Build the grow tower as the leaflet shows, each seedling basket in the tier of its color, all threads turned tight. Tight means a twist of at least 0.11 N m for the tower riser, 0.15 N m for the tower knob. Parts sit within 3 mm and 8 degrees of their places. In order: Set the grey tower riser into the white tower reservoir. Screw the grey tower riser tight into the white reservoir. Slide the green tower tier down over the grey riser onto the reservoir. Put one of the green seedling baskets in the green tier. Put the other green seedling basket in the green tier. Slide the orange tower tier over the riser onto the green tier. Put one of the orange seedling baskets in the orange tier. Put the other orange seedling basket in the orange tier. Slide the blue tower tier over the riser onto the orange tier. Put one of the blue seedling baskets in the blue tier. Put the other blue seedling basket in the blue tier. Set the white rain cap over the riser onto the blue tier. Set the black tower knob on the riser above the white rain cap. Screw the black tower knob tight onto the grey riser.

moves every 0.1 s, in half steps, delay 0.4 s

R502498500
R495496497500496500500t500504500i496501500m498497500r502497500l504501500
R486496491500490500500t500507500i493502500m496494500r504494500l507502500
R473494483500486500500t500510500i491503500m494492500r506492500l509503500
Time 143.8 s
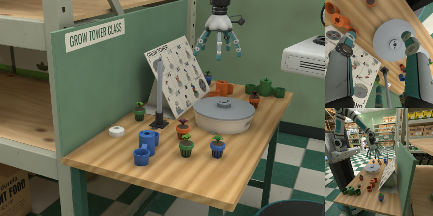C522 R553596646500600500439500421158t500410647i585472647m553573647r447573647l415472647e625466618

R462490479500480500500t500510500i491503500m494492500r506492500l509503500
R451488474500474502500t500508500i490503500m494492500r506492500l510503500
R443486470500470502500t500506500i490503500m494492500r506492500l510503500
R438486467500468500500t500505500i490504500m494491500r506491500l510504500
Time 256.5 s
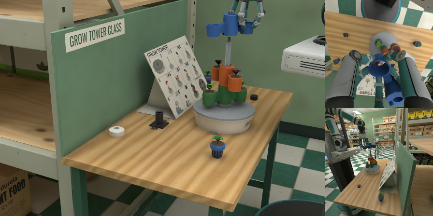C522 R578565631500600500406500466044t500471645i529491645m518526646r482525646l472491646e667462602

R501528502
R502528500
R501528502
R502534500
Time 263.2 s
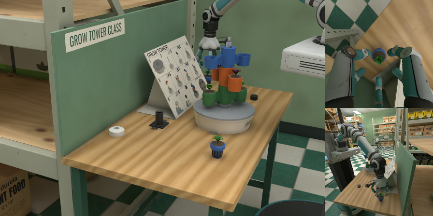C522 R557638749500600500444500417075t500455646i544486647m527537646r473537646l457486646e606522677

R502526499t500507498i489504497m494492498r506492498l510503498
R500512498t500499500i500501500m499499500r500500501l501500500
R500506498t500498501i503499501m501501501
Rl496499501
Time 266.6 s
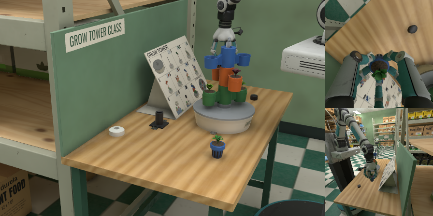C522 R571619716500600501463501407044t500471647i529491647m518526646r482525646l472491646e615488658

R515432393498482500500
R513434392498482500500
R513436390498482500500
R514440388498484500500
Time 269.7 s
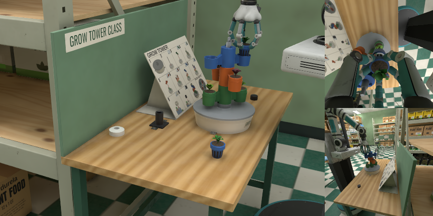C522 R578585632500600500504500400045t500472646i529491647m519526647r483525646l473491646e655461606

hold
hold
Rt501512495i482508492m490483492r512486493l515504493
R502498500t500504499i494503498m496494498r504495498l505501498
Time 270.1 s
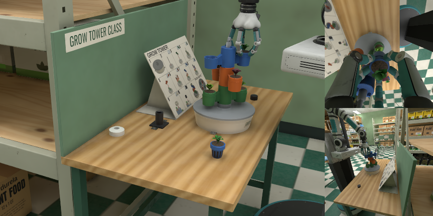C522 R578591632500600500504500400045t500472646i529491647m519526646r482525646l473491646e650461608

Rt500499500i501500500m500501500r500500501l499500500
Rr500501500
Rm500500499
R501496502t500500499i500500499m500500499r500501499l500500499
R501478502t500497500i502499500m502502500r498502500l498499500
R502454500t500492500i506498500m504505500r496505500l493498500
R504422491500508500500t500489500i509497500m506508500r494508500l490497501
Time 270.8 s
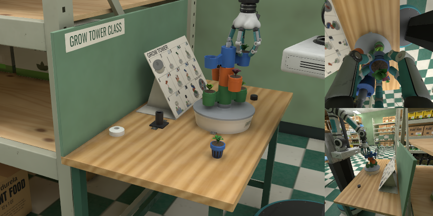C522 R578591632500600500504500400048t500470647i531490647m520528647r481526647l471491646e650461608

R507404479500514500500t500489500i510496500m506508500r493509500l489496501
R501416459500518500500t500492500r495506500l492497500
R495444441498520500500m502502500l495498500
R491482424498522500500
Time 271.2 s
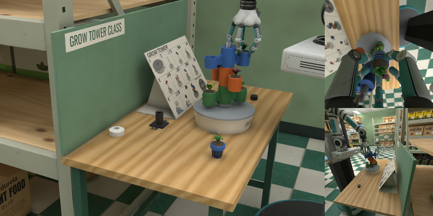C522 R577586632500600501504501400054t500466647i533490647m521530647r480529647l468490646e654461606

R491516414498524500500
R491552416498524500500
R491576424498526500500
R491576440498522500500
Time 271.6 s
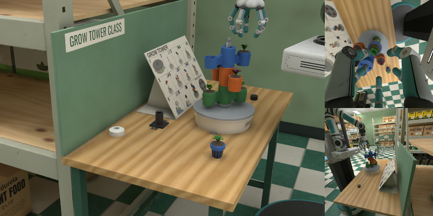C522 R577570624500600501491501400075t500455647i543486647m527537647r473537647l458486647e667462604

R494562457498518500500
R496544472498512501500
R500528484498508501500
R502514492
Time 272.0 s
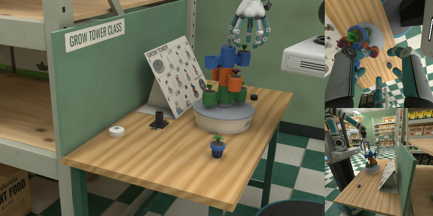C522 R575579606500600501473501404076t500454647i543486647m527537647r473537647l457486647e661461607

R501506496
hold
hold
R501498502
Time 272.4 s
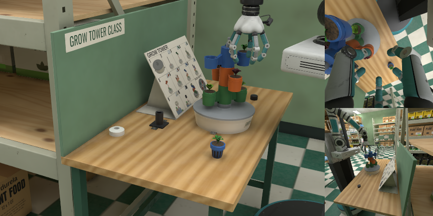C522 R574589599500600501464501407076t500454647i543486647m527537647r473537647l457486647e651461607

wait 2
B499504500
B497511500
B494520500
B492528500
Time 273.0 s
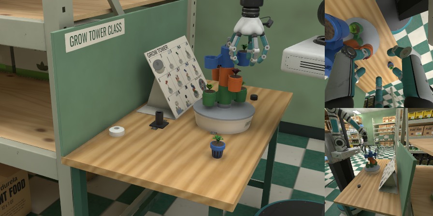C522 R573590598500600500464500407076t500454647i543486647m527537647r473537647l457486647e651461607

B490535500
B488540500
B487544501
B486548501
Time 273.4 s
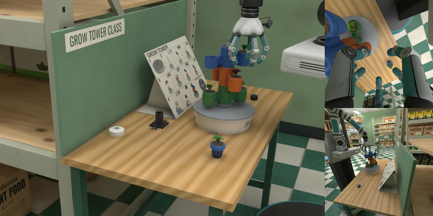C522 R572590594500600500464500407076t500454647i543486647m527537647r473537647l457486647e649461602

B486551500
B485551500
B485551501
B486549501
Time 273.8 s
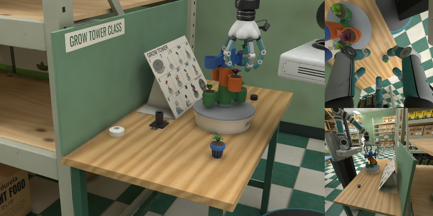C522 R566590580500600500464500407076t500454647i543486647m527537647r473537647l457486647e642461586

B487546500
B488541500
B490535500
B492529500
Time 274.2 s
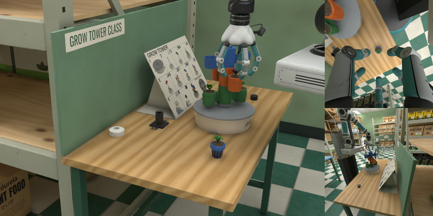C522 R557590556500600500464500407076t500454647i543486647m527537647r473537647l457486647e634461565

B494522500
B496513500
B498505500
hold
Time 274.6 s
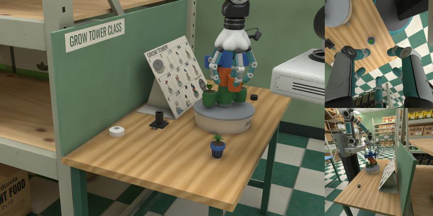C522 R550590539500600500464500407076t500454647i543486647m527537647r473537647l457486647e627461548

hold
hold
hold
hold
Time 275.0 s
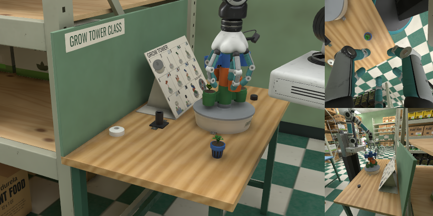C522 R547590532500600500464500407076t500454647i543486647m527537647r473537647l457486647e625461541

hold
hold
R502516509500506500500
R500540518500514500500
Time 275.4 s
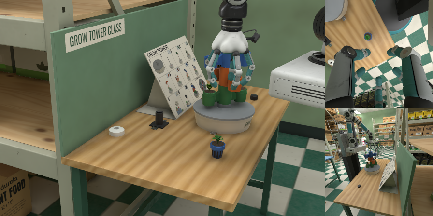C522 R548590533500600500464500407076t500454647i543486647m527537647r473537647l457486647e625461541

R499570533500526500500
R500592543500534500500
R501606549500538500500
R502608552500538502500
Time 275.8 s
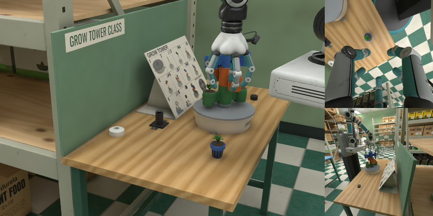C522 R548592534500600500461500408076t500454647i543486647m527537647r473537647l457486647e624461541

R503606550501538502500
R504600546502536500500
R504584536502530500500
R504562528501522502500
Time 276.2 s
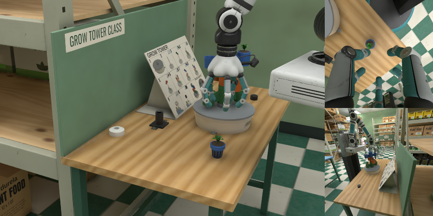C522 R547613543501600499440500420076t500454647i543486647m527537647r473537647l457486647e605464542

R504540519501514502500
R504524511500510502500
R503512507
R501504504
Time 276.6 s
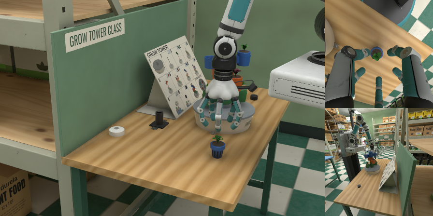C522 R547633551501600500422501437076t500454647i543486647m527537647r473537647l457486647e583473547

R502500500
hold
hold
hold
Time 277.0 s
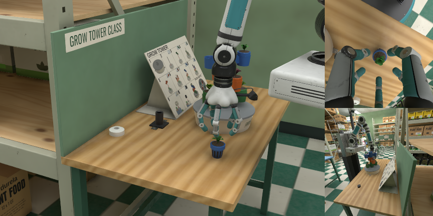C522 R548638554500600500419500442076t500454647i543486647m527537647r473537647l457486647e576477550

R501516496t500504500i496502500m498497500r502497500l503501500
R499534494t500505500i495502500m497496500r503496500l505502500
R499548496t500502500i499501500m499499500r501498500l501500500
R502550499t500507498i490503497m494492497r506492497l509503497
R504542501t500501500i499500500m499499500r501499500l501500500
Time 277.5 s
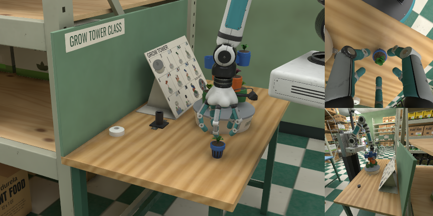C522 R548638554500600500419500442076t500454647i543486647m527537647r473537647l457486647e576477550

R502528500t500504499i495502499m497496499r503496499l505502499
R502514500t500498501i503499501m501502501r499502501l498499501
R502504500
R502500500
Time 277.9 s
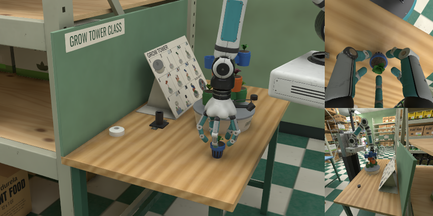C522 R547648553500600500419500442066t500459646i539488646m524533646r476533646l461487646e567485550

hold
hold
hold
Rt500504500i497501500m499498500r502497500l502501500
Rt500505500i495501500m498497500r502496500l504502500
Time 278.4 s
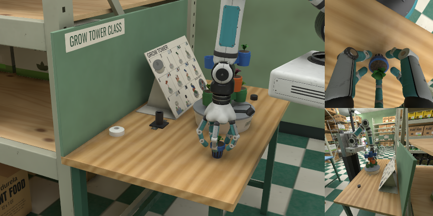C522 R547652553500600500419500442064t500460647i538488647m523532646r477532646l462487646e563488551

Rt500505500m498497500r502496500
Rt500505500i495501500m498497500r503496500l504501500
Rt500505500i495502500m498497500r503497500l504501500
Rt500505500m498497500r503497500l504501500
Rt500505500i495502500m498497500r503496500l504501500
Rt500501500i495502500m498497500r499500500l504501500
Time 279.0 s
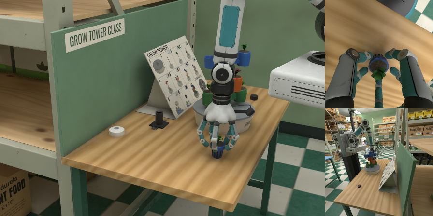C522 R547652553500600500419500442057t500464647i534489647m522530646r478529646l465489646e563488551

Ri500500499m498497501r499500500l501500501
Rt500505498i495501498m498497499r503495498l504501499
Rt500511495i487504494m493491495r509487494l512504494
Rt500517493i479507490m488484490r514481490l520507490
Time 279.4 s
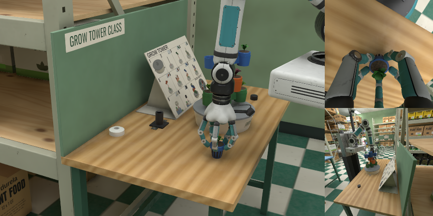C522 R547652553500600500419500442048t500469647i530490647m519527646r481527647l469490646e563488551

R503488503500502500500t500518492i477507489m487482490r515480489l522507489
R503470507500504500500i478507489
R501446523500510500500r514480489
R500424545500520500500
R498410563500526500500t500516493
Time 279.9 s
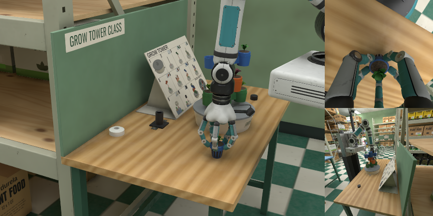C522 R547652553500600500419500442045t500471646i528491646m518525646r481526646l471490646e563489551

R498404569500530500500
R498402571500530500500
R496400571500530498500
R496402571500530498500
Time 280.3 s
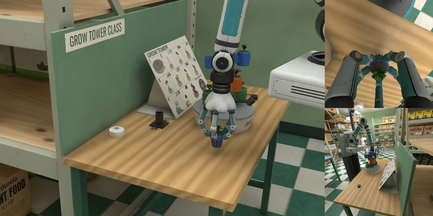C522 R547641558500600500414500449045t500471646i528491646m518525646r482526646l471491646e573480553

R495402573502530499500
R497402573502530500500
R495402573500530500500
R497402573500532498500
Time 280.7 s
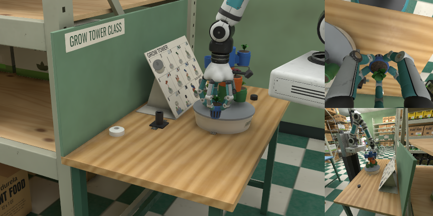C522 R546621573500600499405500469045t500471646i528491646m518525646r482526646l471491646e593469555

R497404575500530498500
R497414582500530500500
R498430588500530500500
R499454584500526498500
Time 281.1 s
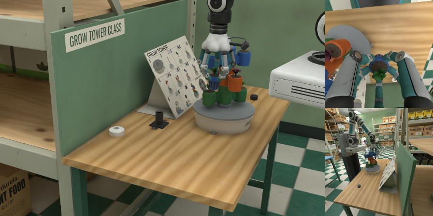C522 R545602586499600500401499488045t500471646i528491646m518525646r482526646l471491646e607464553

R502480572500522498500
R504496554502516500500
R506502534502510500500
R506502520i479506490m487483490r514479489l521508490
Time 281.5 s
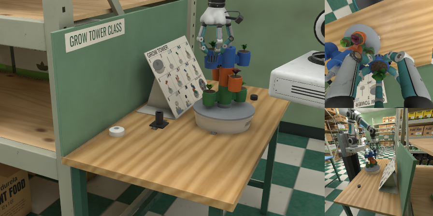C522 R544581606500600499401500514045t500471646i528491646m518525646r482526646l471491646e612463554

R504502509500502500500
hold
R502498500
R502498500502500500500
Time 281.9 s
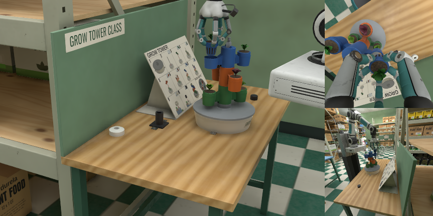C522 R545579618500600500403500526045t500471646i528491646m518525646r482526646l471491646e609464558

hold
hold
hold
R504498499
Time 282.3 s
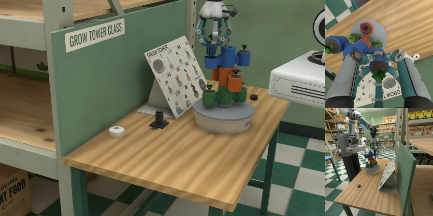C522 R545580619500600499404501527045t500471646i528491646m518525646r482526646l471491646e608465559

R505498497
hold
hold
hold
R504512501
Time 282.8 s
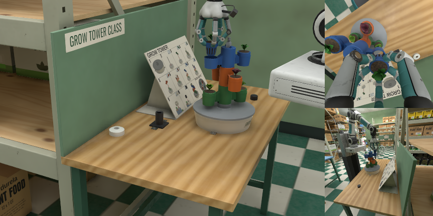C522 R545580619500600500404500527045t500471646i528491646m518525646r482526646l471491646e609465559

R504526501
R504536499
R504540499
R504536499
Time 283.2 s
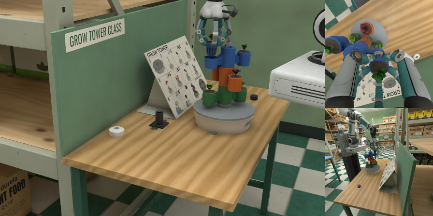C522 R545580619500600500404500527045t500471646i528491646m518525646r482526646l471491646e609465559

R504524501
R502512500
R502504500
R502500499
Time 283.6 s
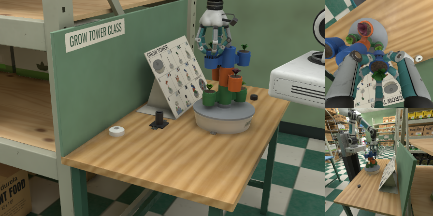C522 R545588619501600500404501527045t500471646i528491646m518525646r482526646l471491646e606466562

hold
hold
hold
R502498500t500508497i489503496m493491495r507489495l511504495
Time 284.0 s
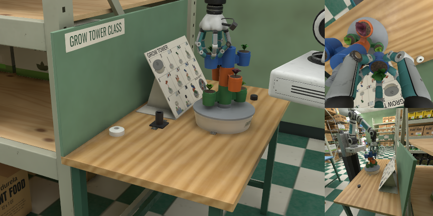C522 R545591619500600500404500527045t500471646i528491646m518525646r482526646l471491646e604467563

Rt500501500i499500500m500499500r500499500l501500500
Rt500499500i501500500m500501500r500501500l499500500
hold
Rt500499500m500500499r500500499
R502494500i501500500m500501500r499500500l499500500
R502476500t500495500i505498500m503504500r497504500l496499500
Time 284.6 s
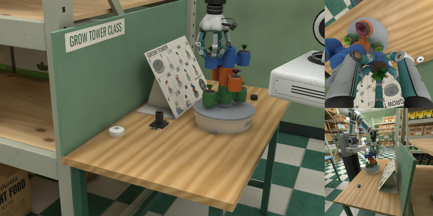C522 R545591619500600500404500527047t500470647i529491647m519526646r481527647l470490646e604467563

R499458498t500491499i509497500m506508500r494507500l491497500
R480446489500492500500t500488499i511496500m507509500r493509500l489496500
R456444479500484500500t500488500i511496500m507509500r493509500l488496500
R438458467498478500500t500489500i511496500m507509500r494509500l489496500
R430482455498476500500t500489500i511496500m507509500r494509500l489497500
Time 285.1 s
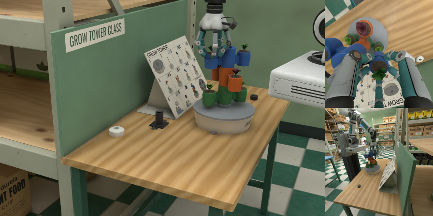C522 R545589619500600500404500527051t500468647i531490647m520528646r480529647l468490646e605466562

R424516449500472500500t500489500i511496500m507510500r493509500l489497500
R419544450500470502500t500489500i511496500m507510500r493509500l489496500
R419566461500468502500t500489500i511497500m507510500r493509500l489496500
R422580474500468502500t500489500i511497500m507510500r493509500l489496500
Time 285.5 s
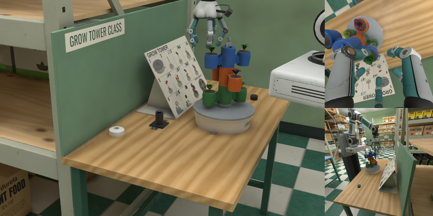C522 R538579616500600500402500520076t500455646i542486647m527537646r473538647l457486647e605465559

R426588485500468502500t500489500i511497500m507509500r493510500l489496500
R427590489500468502500t500490500i510497500m506508500r494508500l491497500
R427590489500468502500t500494500m503504500r497504500
R427590485500468502500m501501500
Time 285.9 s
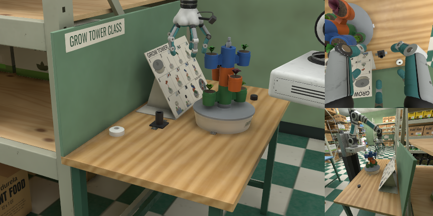C522 R521585606501600500400501498103t500441646i555482647m535549646r465548647l444482647e593470561

R428590483500468502500
R426590483501468504500
R426590483501466504500
R427588485500468502500
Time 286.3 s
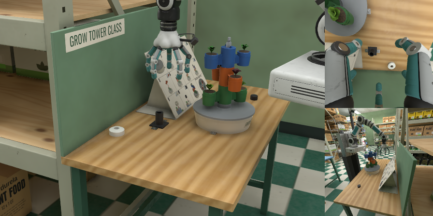C522 R504604602501600500403501474130t500427647i568478647m543560647r457559647l431477647e575482567

R427584489500470502500
R430576494500470502500
R441560498501476502500
R454542502501482502500
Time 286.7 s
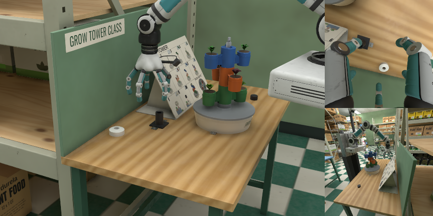C522 R486626598501600500414501449131t500426647i570477647m544560647r457559647l430477647e559499569

R469526503499488504500
R481514504500494502500
R491506504500496502500
R496502501
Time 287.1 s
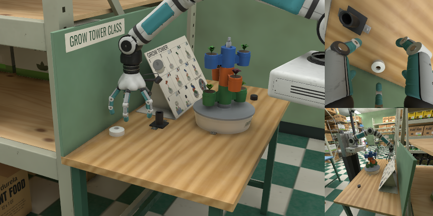C522 R471642596502600500427501432131t500426647i570478647m544560647r457559647l430477647e548519569

hold
hold
hold
R502514500
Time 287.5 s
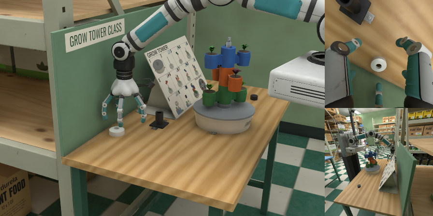C522 R465647596501600500431500427131t500426647i570478647m544560647r457559647l430477647e546527569

R504534501
R504548501
R502548500
R502538500
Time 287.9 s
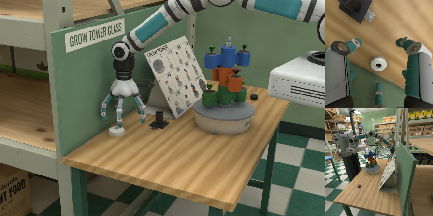C522 R465647596500600500431500427131t500426647i570478647m544560647r457559647l430477647e546527569

R502524500
R502512500
hold
R502498500
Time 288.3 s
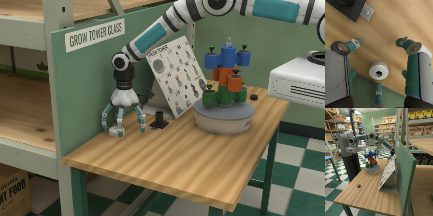C522 R465658596501600499431500427131t500426647i570478647m544560647r457559647l430477647e544535570

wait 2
Rt500506500i497501500m498497500r501498500l503501500
Rt500509500i494502500m496494500r503495500l506502500
Rt500511500i491503500m494492500r505493500l509503500
Rt500508500i490503500m493491500r507491500l510504500
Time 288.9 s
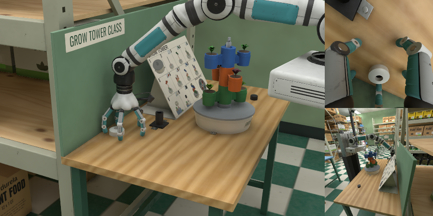C522 R465660596500600500431500427131t500426647i570477647m544560647r457559647l430477647e544538570

Rt500505500i490503500m493491500r507491500l511504500
Rt500503500i489503500m493491500r507491500l511504500
Rt500504500i489503500m493491500r507491500l511503500
Rt500506500i489504500m493491500r507491500l511503500
Rt500507500i489504500m493490500r507491500l511503500
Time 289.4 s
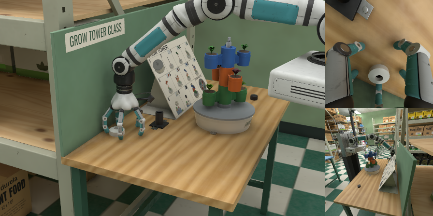C522 R465660596500600500431500427112t500438647i562480647m538552646r461553647l438480647e544538570

Rt500509500i494502500m497495500r506491500l506502500
Rt500510500i495502500m497496500r503495500l505502500
Rt500511500i496501500m498497500r502496500l504502500
Rt500503499i493502498m496494498r504494498l507503498
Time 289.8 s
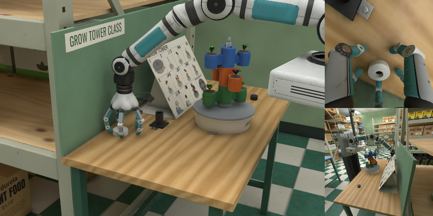C522 R465660596500600500431500427090t500443647i549484647m530541647r470542647l451484647e544538570

Rt500511497i481506494m489484494r512484494l519506494
Rt500502500i499500500m500500501r500501500l500499500
Rt500505499i495501499m498497499r503496499l504501499
Rt500498501i507498502m504507502r495508502l493498502
